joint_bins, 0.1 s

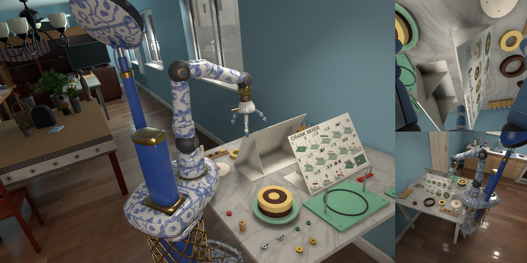R joints -9 -3 -43 118 -3 63 -53, 328 -197 301, 0 -1 -100, 94 35 0, 142, tips 0 -98 136, 85 49 136, -85 49 136. Torso joints 585. Base. Camera -786 -729 876, 72 56 -41, 55 -82 -16

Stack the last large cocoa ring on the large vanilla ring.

125 137 132 120 134 129 133 255 128 128 128 128 128 128 128 128 128 128 128 128 128
